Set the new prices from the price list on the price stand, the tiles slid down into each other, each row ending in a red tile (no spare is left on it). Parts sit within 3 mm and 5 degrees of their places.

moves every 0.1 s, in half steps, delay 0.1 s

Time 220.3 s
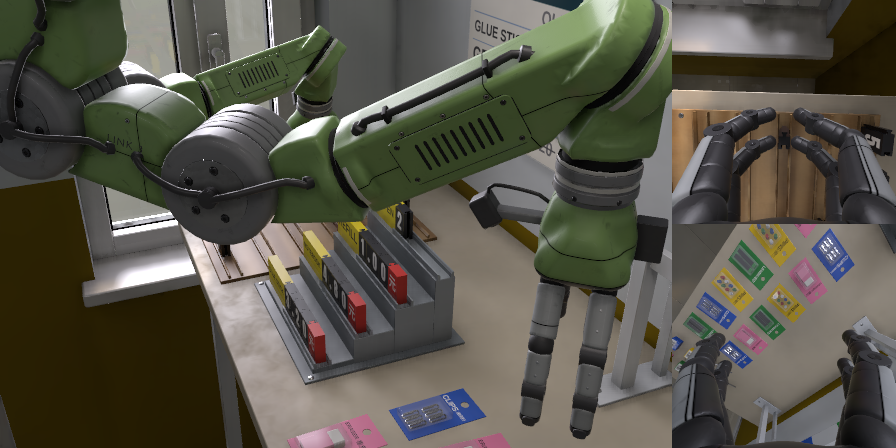C528 R545594368500600500538500592126t518426647i518574647m482574647r482426647e476560387 L483635551490595528593500536019t519518646i518483645m482483645r482517645e424577493

hold
hold
hold
Li500499500m500516494r500484494
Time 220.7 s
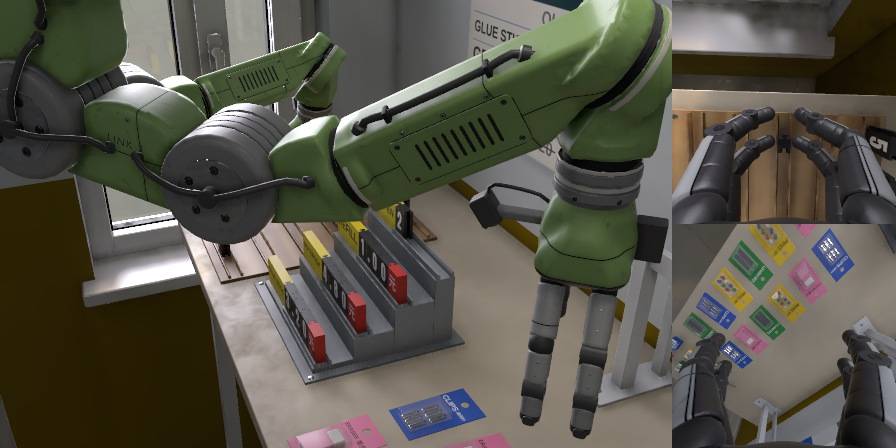C528 R545594368500600500538500592126t518426647i518574647m482574647r482426647e476560387 L483636551490595528593500536021t519519646i518482647m482481646r482519646e423578493

hold
Lm500515495r500485495
Lm500515493r500484493
Lm500516493r500484492
hold
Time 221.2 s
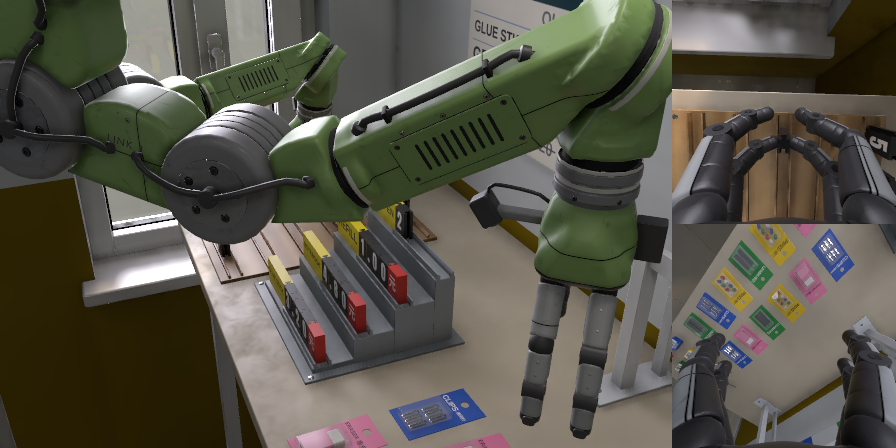C528 R545594368500600500538500592126t518426647i518574647m482574647r482426647e476560387 L483636551490595528593500536022t519519646i518481647m482487645r482512645e423578493

hold
hold
hold
L497492501
L498484499
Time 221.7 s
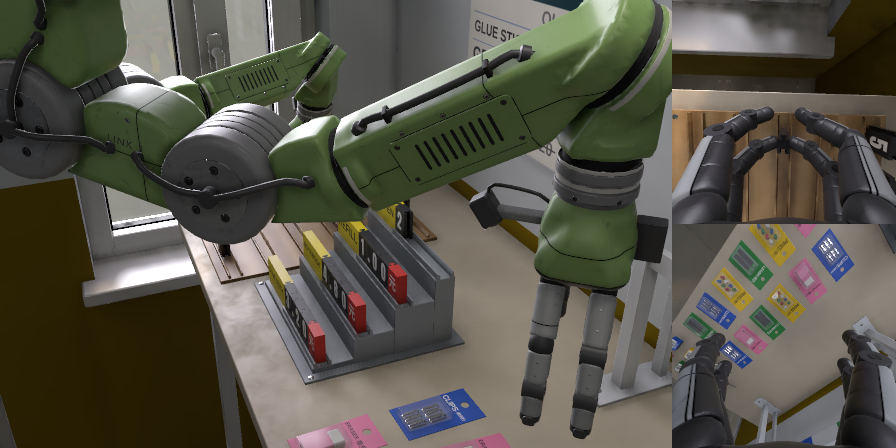C528 R545594368500600500538500592126t518426647i518574647m482574647r482426647e476560387 L483636551490595528593500536022t519519646i518481647m482487644r482512644e423578493

L500466493
L505446484
L515436462
L526434438
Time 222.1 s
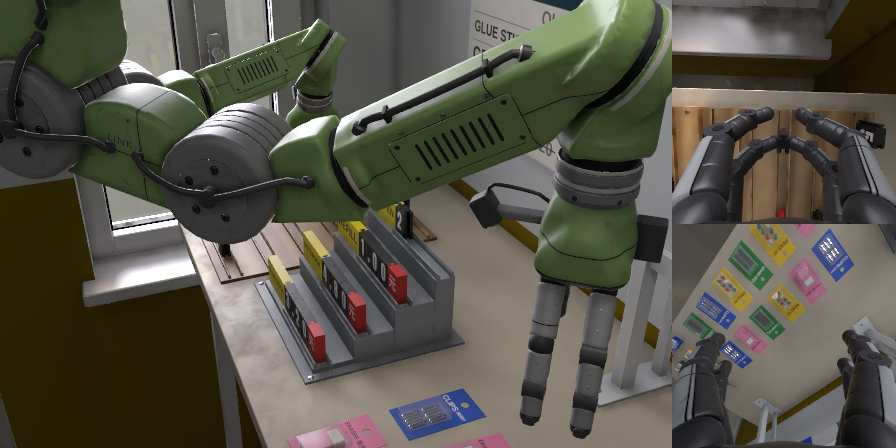C528 R545594368500600500538500592126t518426647i518574647m482574647r482426647e476560387 L484629549490595528593499536022t519519646i518481647m482487644r482512644e424576492

L535436425
L538440420
L537442419
L537444419
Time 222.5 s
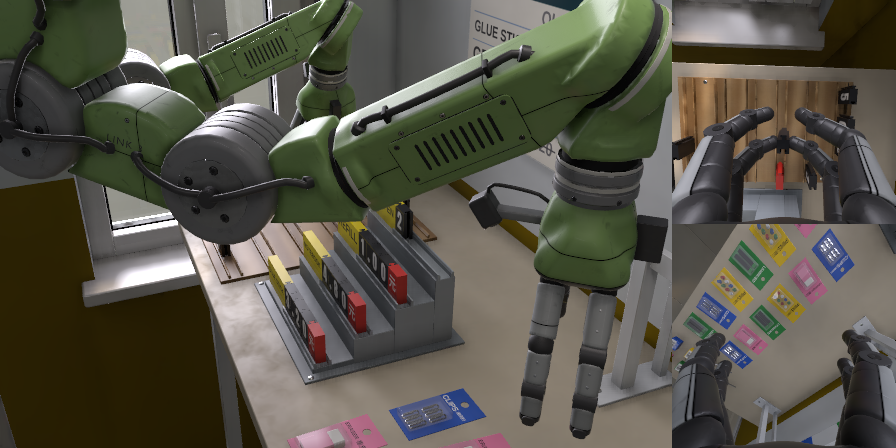C528 R545595368500600500538500592126t518426647i518574647m482574647r482426647e476560387 L492614532490595528593499536022t519519646i518481647m482487644r482512644e428570487

L538446417
L539448415
L538452413
L538458413
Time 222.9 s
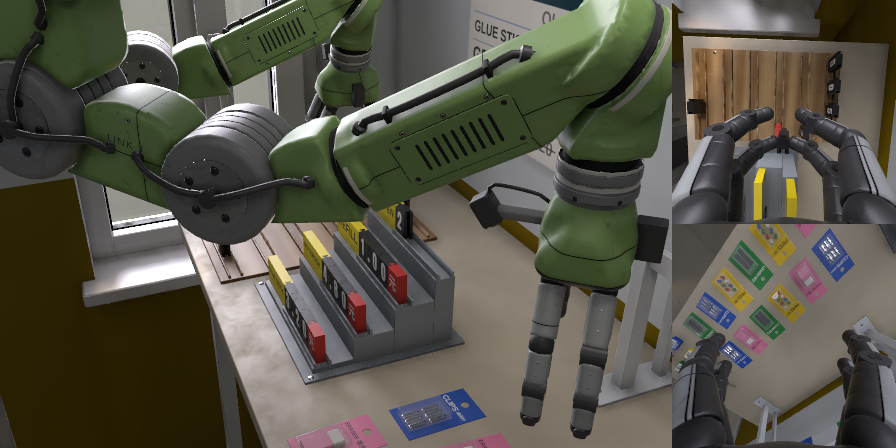C528 R545595368500600500538500592126t518426647i518574647m482574647r482426647e476560387 L500602514490595528593499536022t519519646i518481647m482487644r482512644e434562482

L539466411
L540474407
L540486407
L540496407
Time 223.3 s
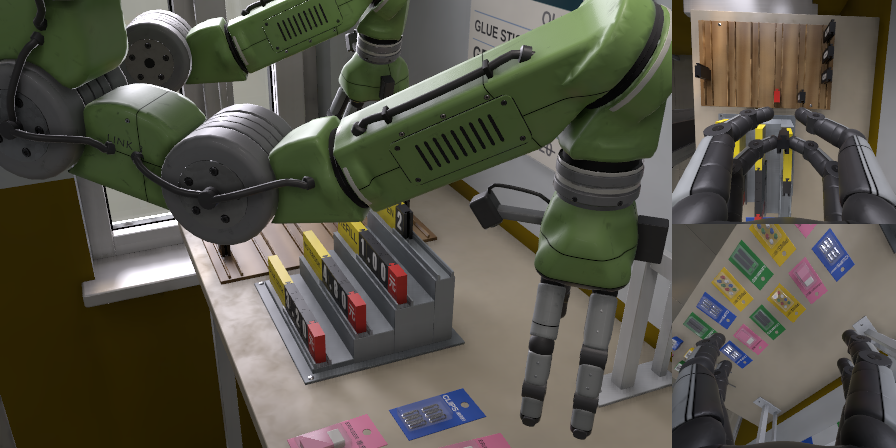C528 R545595368500600500538500592126t518426647i518574647m482574647r482426647e476560387 L510596494490595529593499536022t519519646i518481647m482487644r482512644e442555475

L540502407
L537508412497502498500
L529510430
L519510453
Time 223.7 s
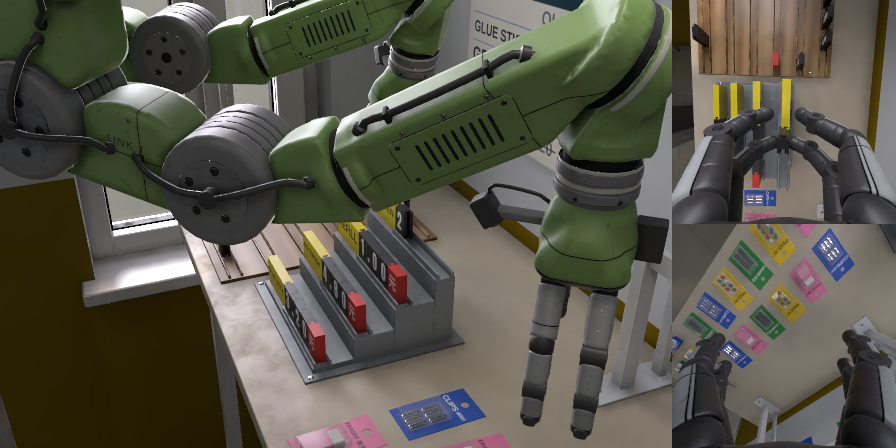C528 R545595368500600500538500592126t518426647i518574647m482574647r482426647e476560387 L518597474489595528594500535022t519519646i518481647m482487644r482512644e451553468

L508508474
L501506491
hold
L496500502
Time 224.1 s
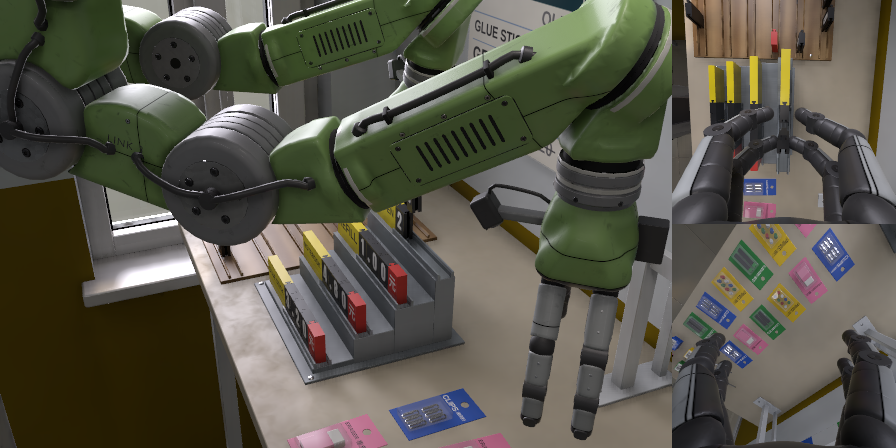C528 R545595368500600500538500592126t518426647i518574647m482574647r482426647e476560387 L521599469490596527594500535022t519519646i518481647m482487644r482512644e452554466

hold
hold
hold
L496500502
L497504505501498503500
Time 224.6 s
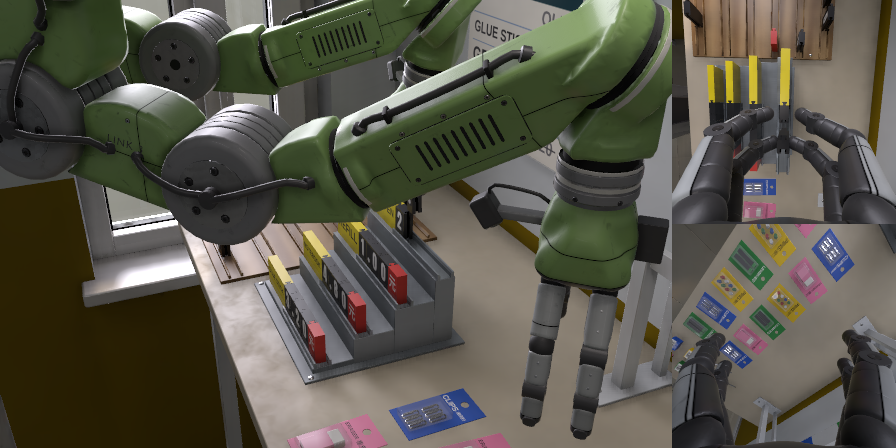C528 R545595368500600500538500592126t518426647i518574647m482574647r482426647e476560387 L521599469490596527594500535022t519519646i518481647m482487644r482512644e452555466

L495506508
L495506508501498503500
L494508506
L496506502e502496501
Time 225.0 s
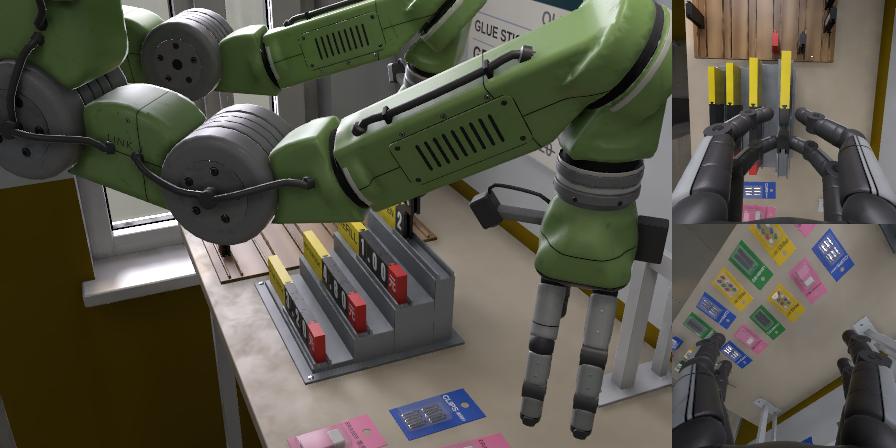C528 R545595368500600500538500592126t518426647i518574647m482574647r482426647e476560387 L520600471488595527593501536022t519519646i518481647m482487644r482512644e453555467

L496506502e502494501
L496504502
L496506502
L497504501
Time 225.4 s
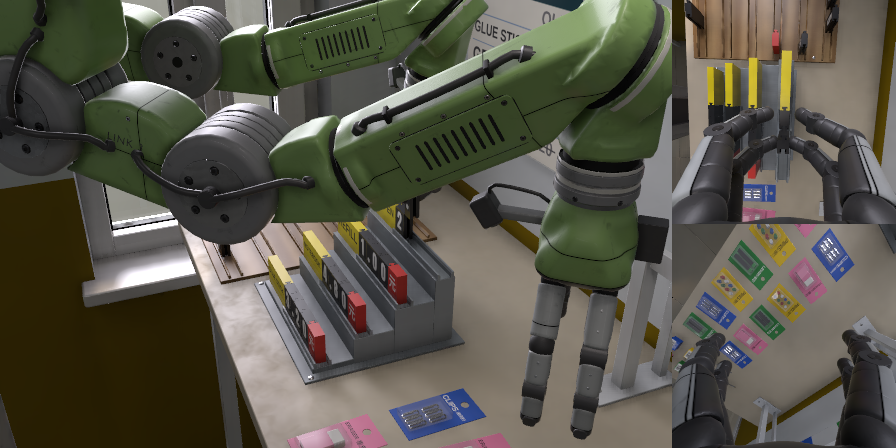C528 R545595368500600500538500592126t518426647i518574647m482574647r482426647e476560387 L520602471488595528593502536022t519519646i518481647m482487644r482512644e453554467

L497506501
L497508501
L497510501
L497510501
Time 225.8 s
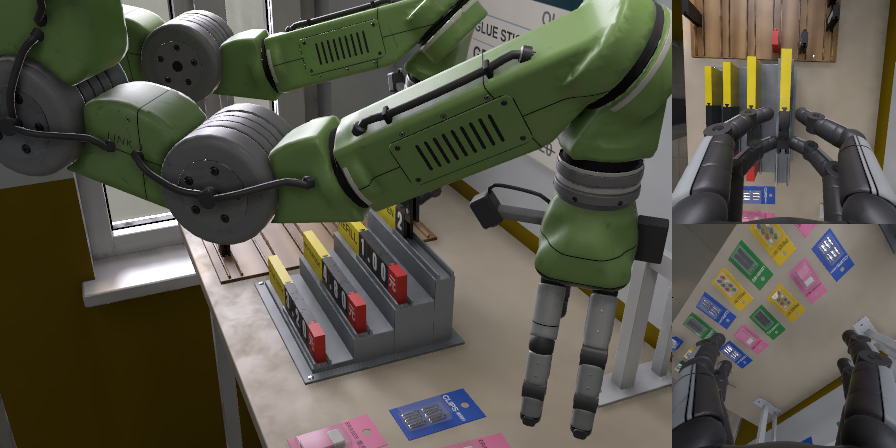C528 R545595368500600500538500592126t518426647i518574647m482574647r482426647e476560387 L520604471488595528593502536022t519519646i518481647m482487644r482512644e453556467

L497510501
L497510501
L496510499
L496508499
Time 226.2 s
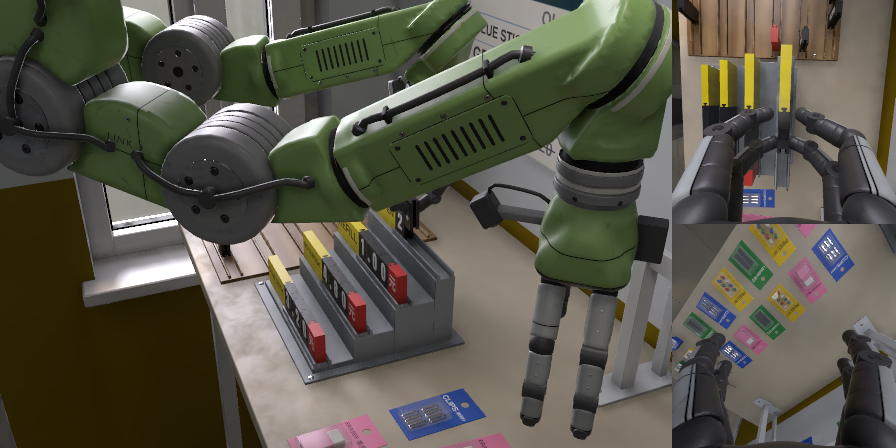C528 R545595368500600500538500592126t518426647i518574647m482574647r482426647e476560387 L520607471488595528593502536022t519519646i518481647m482487644r482512644e452557467

L496510502
L496510502
L497508501
L497510501
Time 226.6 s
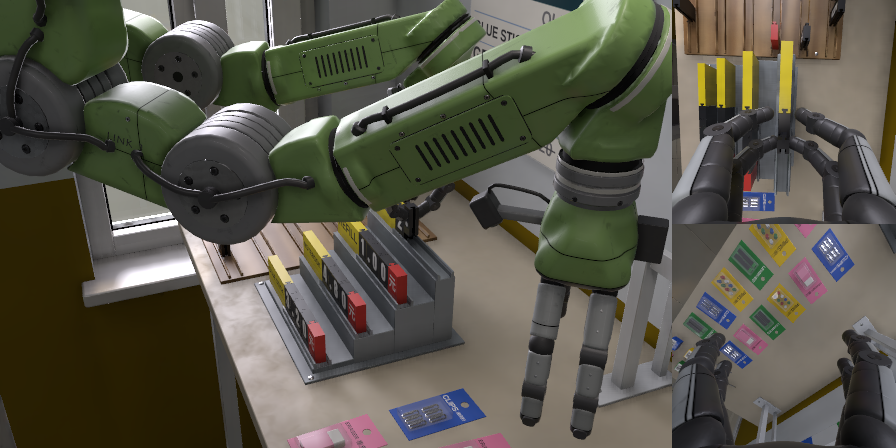C528 R545595368500600500538500592126t518426647i518574647m482574647r482426647e476560387 L520609471488595528593501536022t519519646i518481647m482487644r482512644e452559467

L497510501
L497510501
L497510501
L496508499
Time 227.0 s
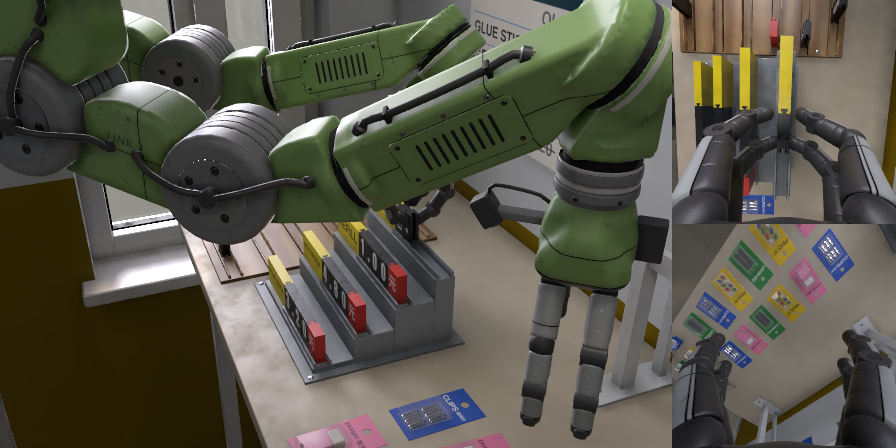C528 R545595368500600500538500592126t518426647i518574647m482574647r482426647e476560387 L520612471488595528593502536022t519519646i518481647m482487644r482512644e452560467

L497502501
hold
hold
Lm500511496r500490496
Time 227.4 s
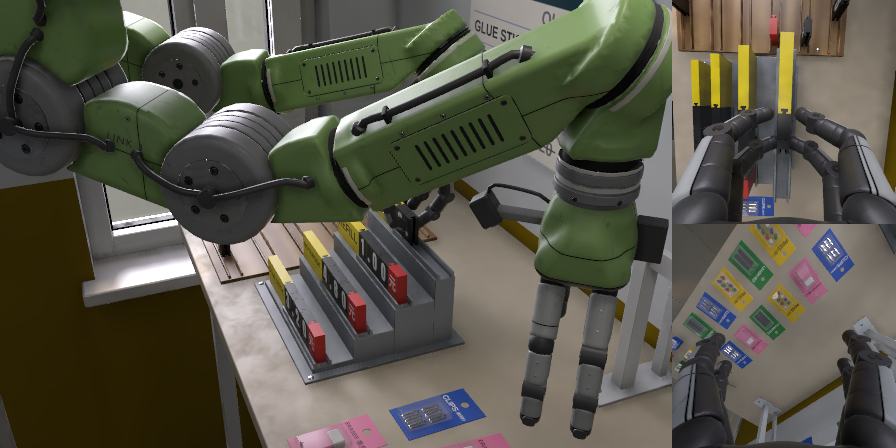C528 R545595368500600500538500592126t518426647i518574647m482574647r482426647e476560387 L520612471488595527593501536022t519519646i518481647m482487644r482512644e452560467

Lm500503499r500497499
L497496501t500501500i500499500m500499500r500501500
L497486501t500502500i500498500m500499500r500501500
L496464502t500503500i500497500m500498500r500501500
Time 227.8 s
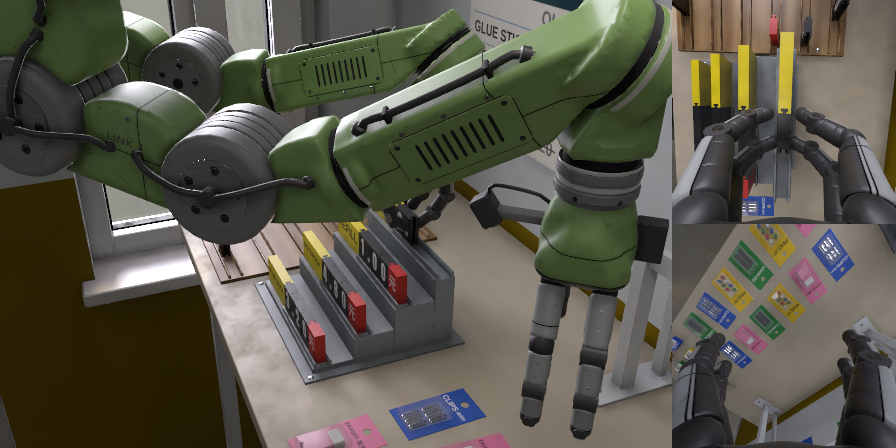C528 R545595368500600500538500592126t518426647i518574647m482574647r482426647e476560387 L520612471488595527593502536023t519520646i518480647m482486645r482514645e452560467

L497444505t500502500r500501500
L499438523
L502444544m500499500r500502500
L504464570m500496501r500505501
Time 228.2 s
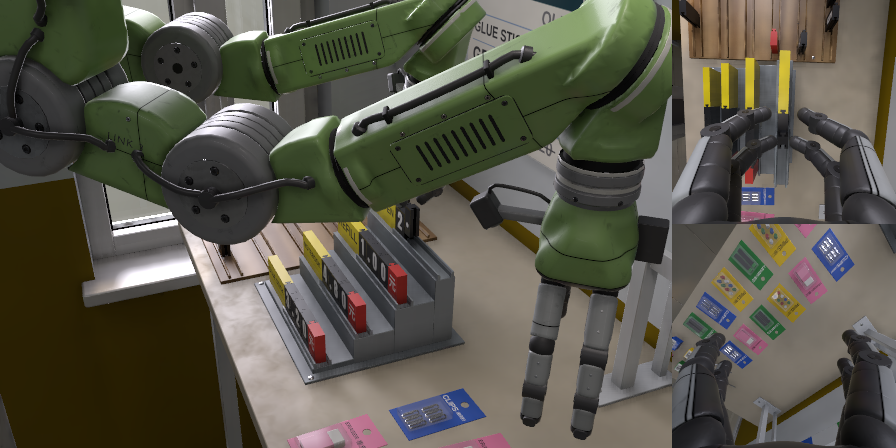C528 R545595368500600500538500592126t518426647i518574647m482574647r482426647e476560387 L521601474488595527593501536028t519522646i518478647m482485645r482515645e453553469

L504488592500500500500m500495501r500506501
L503512598m500495501r500505501
L501528597r500503501
L499540593m500498501r500502501
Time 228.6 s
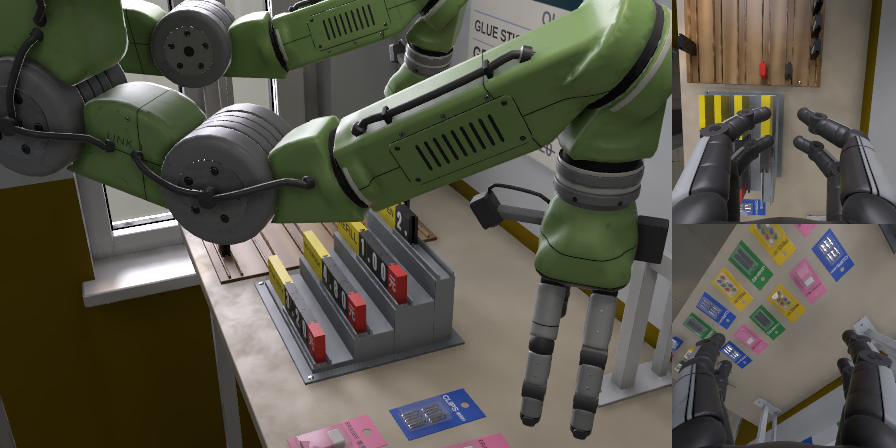C528 R545595368500600500538500592126t518426647i518574647m482574647r482426647e476560387 L522600493488596527593502536028t519522646i518478647m482480646r482521646e454554478

L497546589501502498500
L496550586
L496554586
L496558586
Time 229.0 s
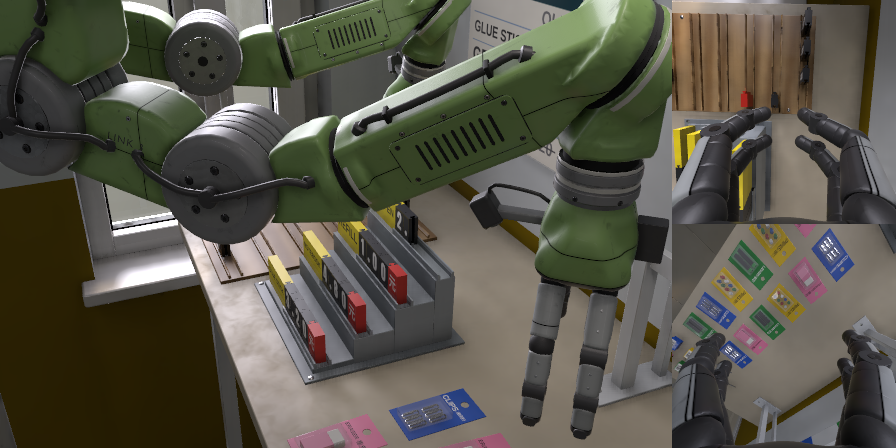C528 R545595368500600500538500592126t518426647i518574647m482574647r482426647e476560387 L522611513488595527593502536028t519522646i518478647m482478647r482522646e454560486

L495556583501500496500
L496556579
L497554574
L496542557
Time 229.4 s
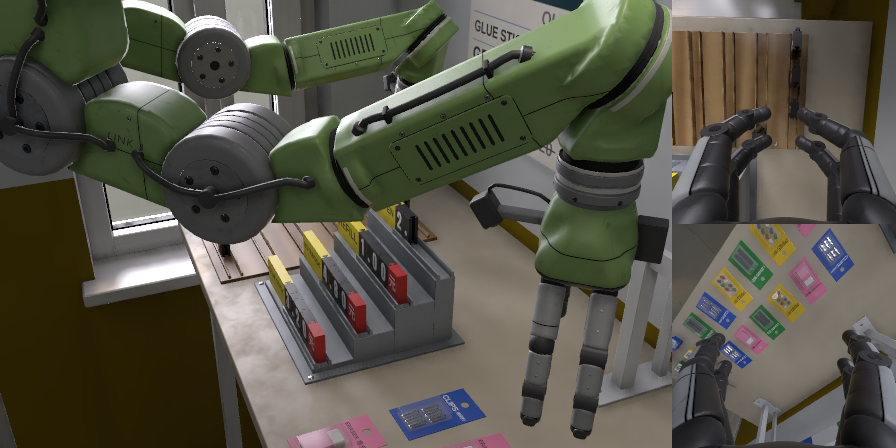C528 R545595368500600500538500592126t518426647i518574647m482574647r482426647e476560387 L522623531488596527593501536028t519522646i518478647m482478647r482522646e455562494

L497530537
L498518518
L497510508
hold
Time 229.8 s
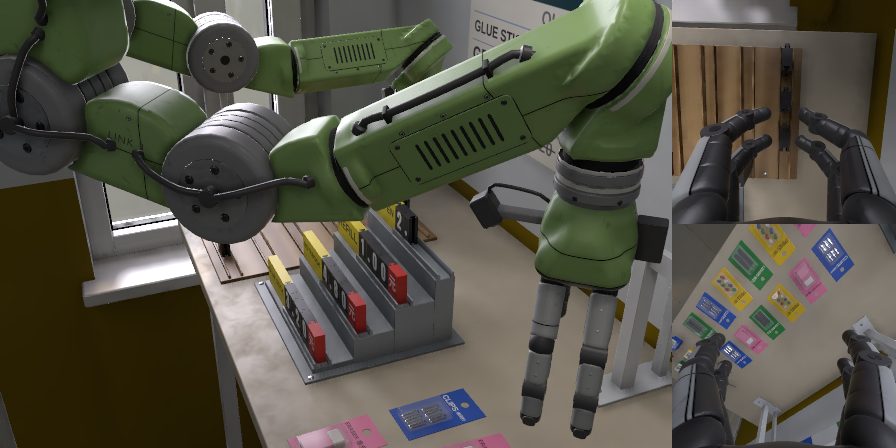C528 R545595368500600500538500592126t518426647i518574647m482574647r482426647e476560387 L522629538489596527593501536028t519522646i518478647m482478647r482522646e456562496

hold
hold
hold
hold
L497514501i500502500m500502500r500499500
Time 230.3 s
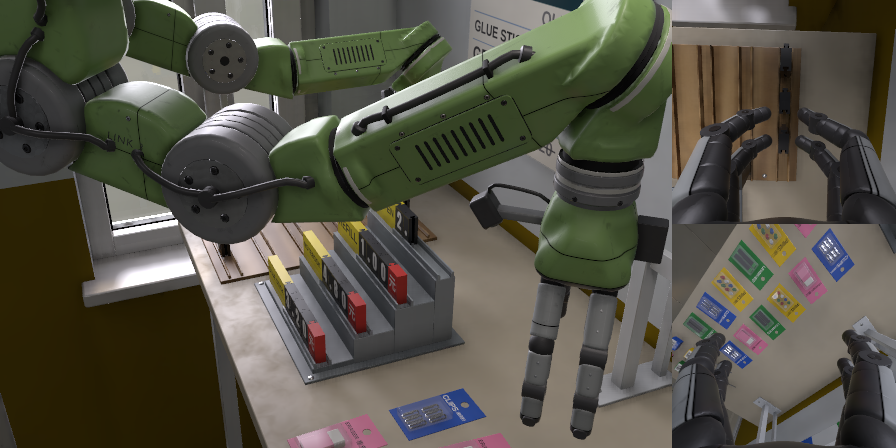C528 R545595368500600500538500592126t518426647i518574647m482574647r482426647e476560387 L522630538489596527593500536028t519522646i518478647m482478647r482522646e456562496

R497498501 L497528498t500492498i500512497m500512497r500489497
L496528499t500498500i500502500m500502500r500498500
L497520501t500494498i500509497m500509497r500491497
L497510501t500502501i500496501m500496501r500503501
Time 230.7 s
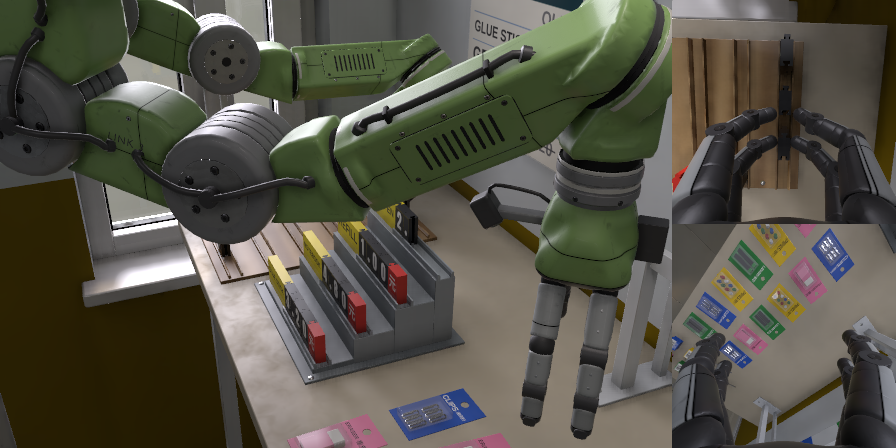C528 R545595368500600500538500592126t518426647i518574647m482574647r482426647e476560387 L522635538489596527593500536017t519518645i518484645m482485645r482516645e456562497

hold
L496500499m500494502r500505502
Li500498501m500497501
Lm500509501r500492501
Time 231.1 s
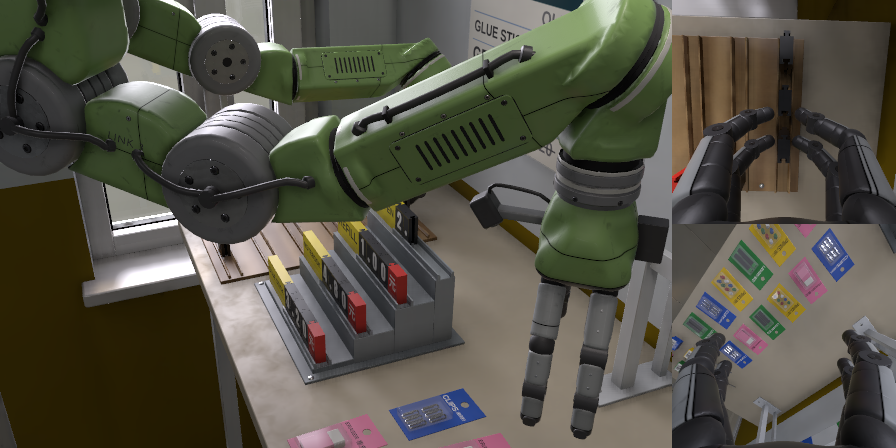C528 R545595368500600500538500592126t518426647i518574647m482574647r482426647e476560387 L522636538489596527593500536022t519519646i518481646m482481646r482519646e456562497

Lm500516494r500484494
Lm500517493r500483493
Lm500517493r500484493
Lm500516492r500484492
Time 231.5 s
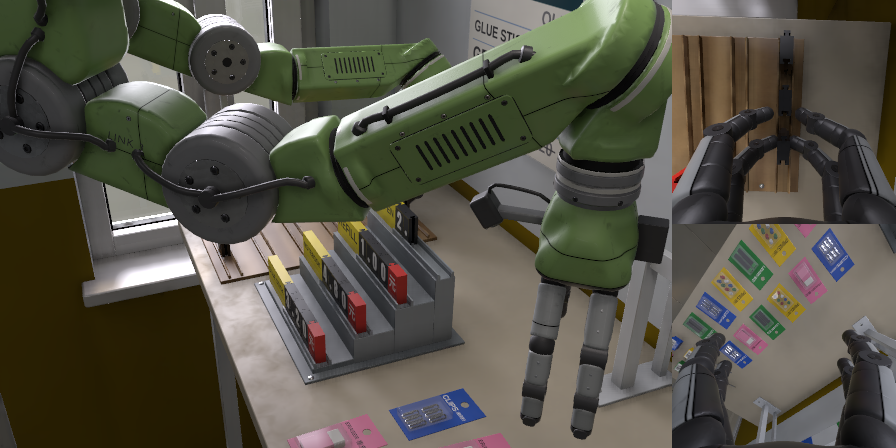C528 R545595368500600500538500592126t518426647i518574647m482574647r482426647e476560387 L522636538489596527593500536023t519519646i518480647m482487645r482512645e456562497

hold
hold
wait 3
L497494501
L497486501
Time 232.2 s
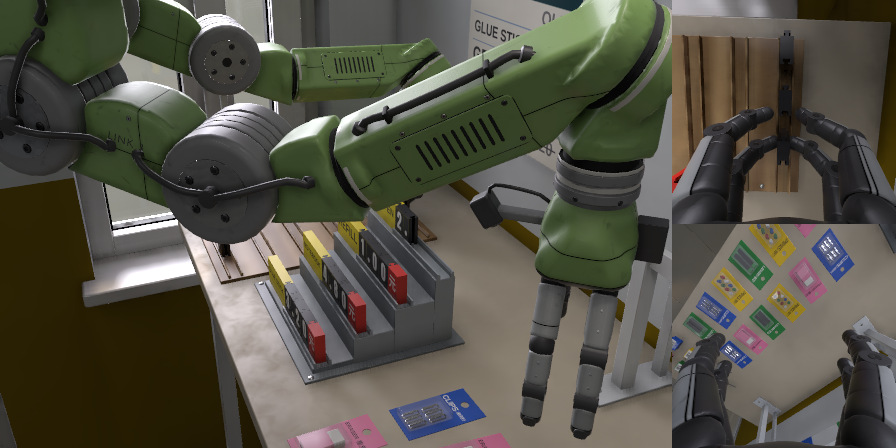C528 R545595368500600500538500592126t518426647i518574647m482574647r482426647e476560387 L522636538489596527593500536023t519519646i518480647m482488645r482512645e456562497

L496466495
L497448486
L498436463
L498432441
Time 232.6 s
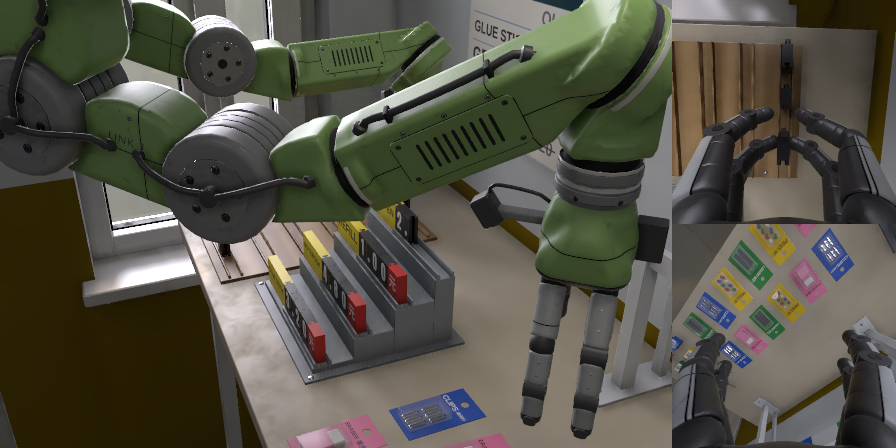C528 R545595368500600500538500592126t518426647i518574647m482574647r482426647e476560387 L522626534490596527593500536023t519519646i518481647m482488645r482512645e454563494

L497434424
L497438417
L498440415
L498442415
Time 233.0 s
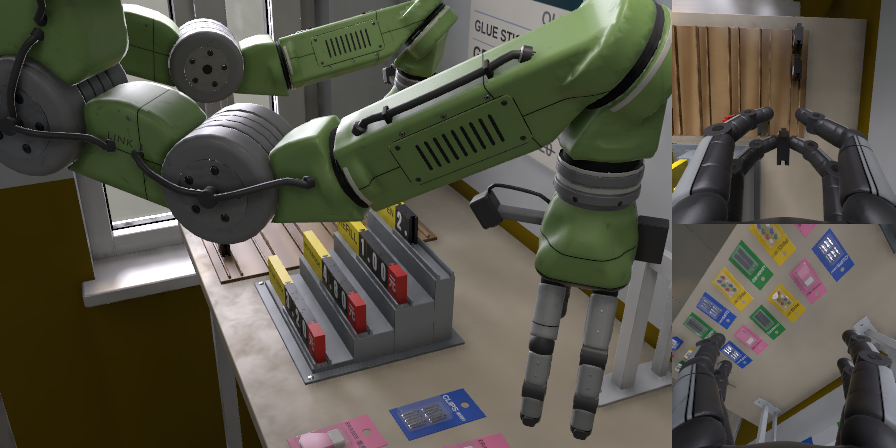C528 R545595368500600500538500592126t518426647i518574647m482574647r482426647e476560387 L522614519490596528593499535023t519519646i518481647m482488645r482512645e453562488

L499444413
L498446412
L497448410
L497454407
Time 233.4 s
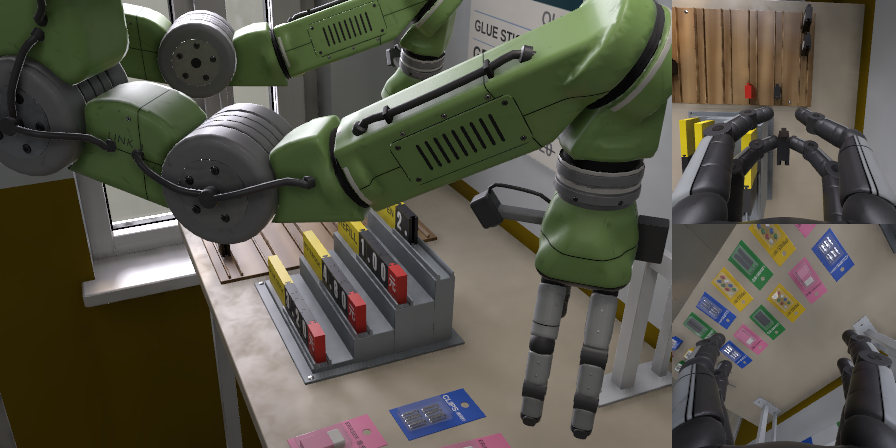C528 R545595368500600500538500592126t518426647i518574647m482574647r482426647e476560387 L522601498490596528593499536023t519519646i518481647m482488645r482512645e452556478

L499464403
L497476402
L497492402
L497504410
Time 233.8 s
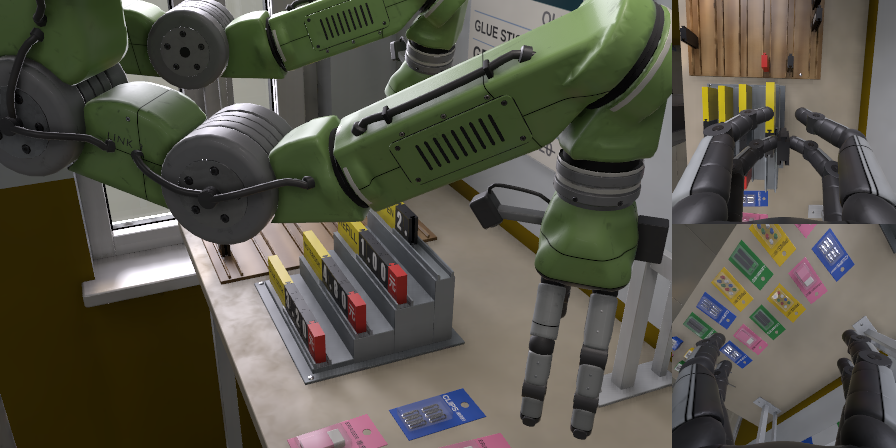C528 R545595368500600500538500592126t518426647i518574647m482574647r482426647e476560387 L522596477490595528593500536023t519519646i518481647m482488645r482512645e454552469

L496512430
L495512453
L497510476
L497506491
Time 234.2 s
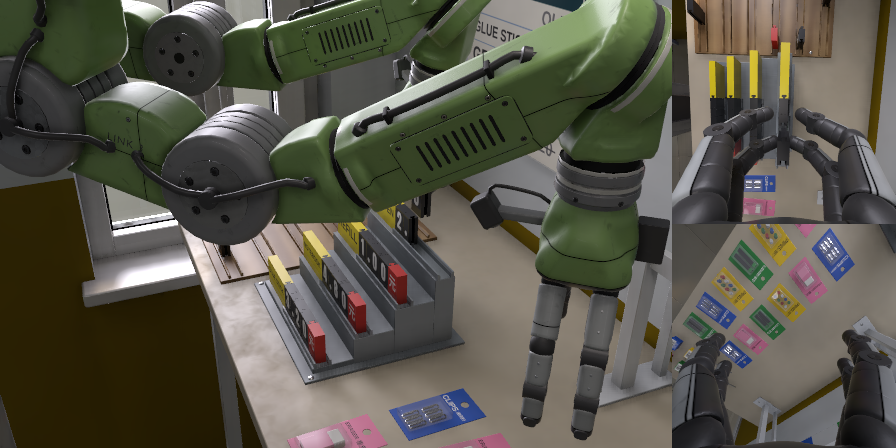C528 R545595368500600500538500592126t518426647i518574647m482574647r482426647e476560387 L522598466489595528593500536023t519519646i518481647m482488645r482512645e454552465

L498502499498502499500
hold
hold
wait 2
L495500504
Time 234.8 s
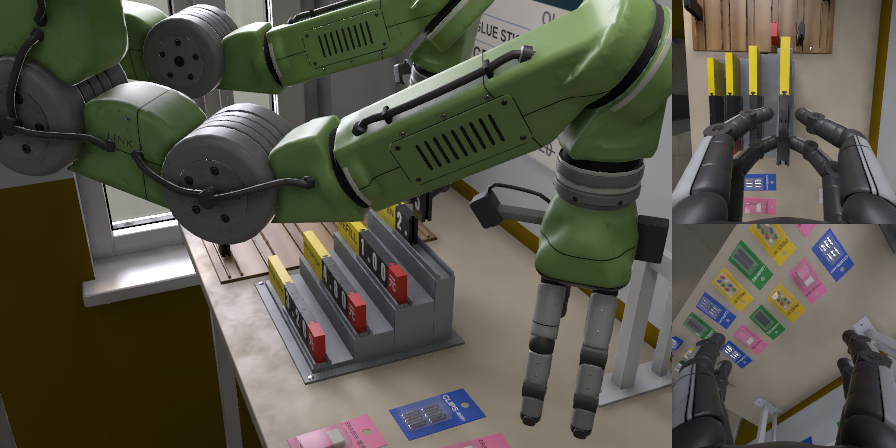C528 R545595368500600500538500592126t518426647i518574647m482574647r482426647e476560387 L522599465490596527594500535023t519519646i518481647m482488645r482512645e454553464

L494504506497500501500
L495506508
L493506510497500501500
L495506508496500499500
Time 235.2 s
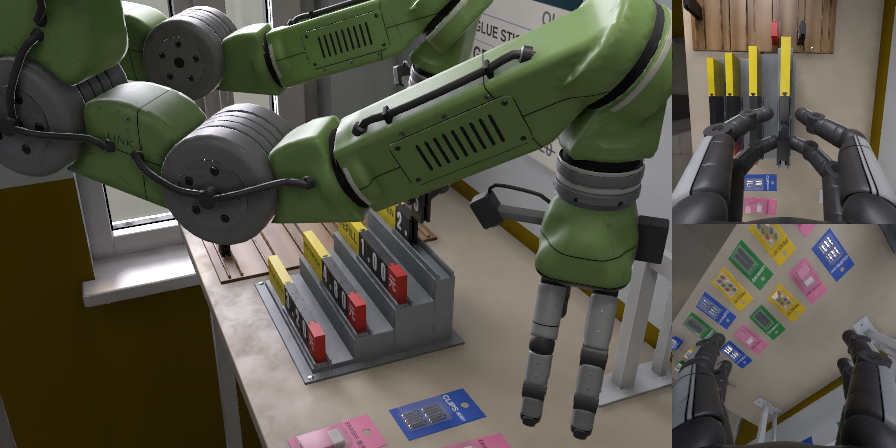C528 R545595368500600500538500592126t518426647i518574647m482574647r482426647e476560387 L522600467489596526594501535023t519519646i518481647m482488645r482512645e454554465

L495506504
L496506502
L496504502
L496504502
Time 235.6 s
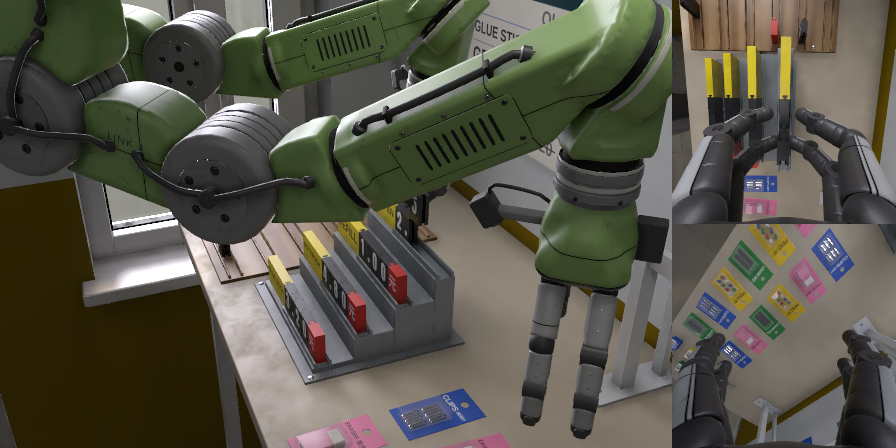C528 R545595368500600500538500592126t518426647i518574647m482574647r482426647e476560387 L522602467489596524594502535023t519519646i518481647m482488645r482512645e453555466

L496504502
L496504502
L497506501
L497510501
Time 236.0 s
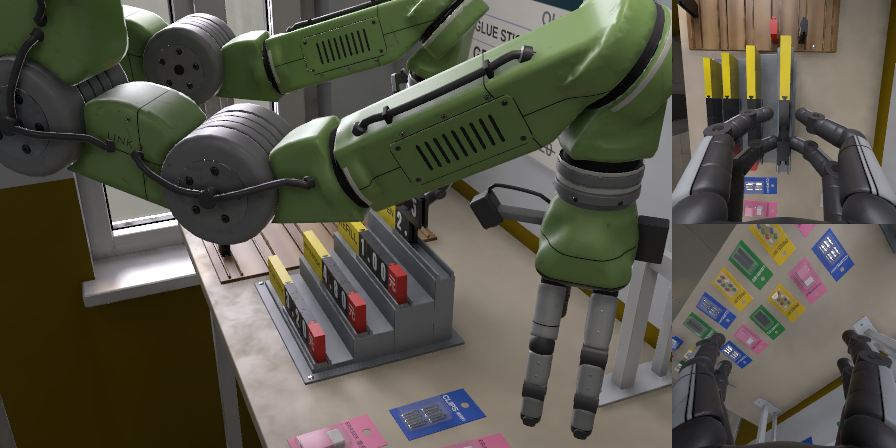C528 R545595368500600500538500592126t518426647i518574647m482574647r482426647e476560387 L521603468489596524594501535023t519519646i518481647m482488645r482512645e453557466

L497510501
L496510499
L496510499
L497510501
